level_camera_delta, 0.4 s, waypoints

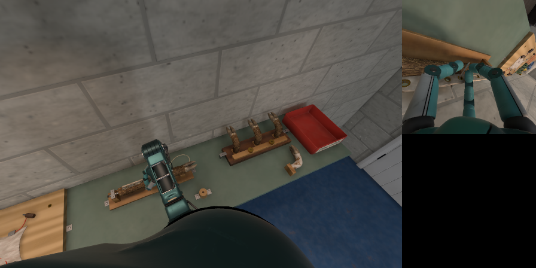R -224 759 288, -52 83 -21, -78 -56 -29, 10, tips 0 -22 153, 8 4 153, -8 4 152. Base. Head 17 54. Camera 860, 0 81 59, 100 0 0

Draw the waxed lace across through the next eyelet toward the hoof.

R502502500500500500499t500500500i498499500m501500500 B500500500
